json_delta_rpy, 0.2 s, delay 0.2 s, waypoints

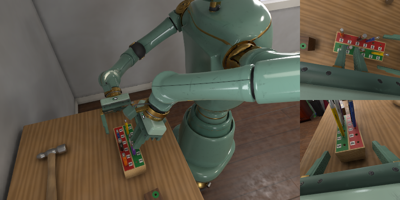R 535 187 45, -4 92 -39, 100 5 0, 105. L 507 319 121, 49 2 -87, 4 -100 0, 19. Camera 540 654 620, -17 -69 -70, -96 28 -4

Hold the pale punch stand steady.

{"right": {"position": {"x": 0.1, "y": 14.5, "z": -12.0}, "rotation": {"roll": 0.0, "pitch": 0.2, "yaw": 0.0}}, "left": {"position": {"x": 14.6, "y": -0.1, "z": -18.0}, "rotation": {"roll": -0.7, "pitch": 0.0, "yaw": -0.5}}}
